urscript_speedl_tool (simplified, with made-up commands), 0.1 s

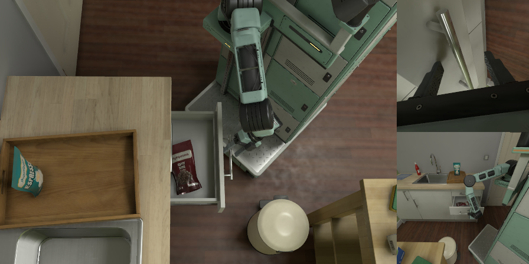R 210 1658 491, -64 68 -36, 73 69 0, 70. Camera 2313, 4 94 33, 100 -4 0

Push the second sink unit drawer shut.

speedl(in_tool([0.054, -0.174, 0.154, 0.00, 0.00, 0.00]), a=5)
rq_move(93)
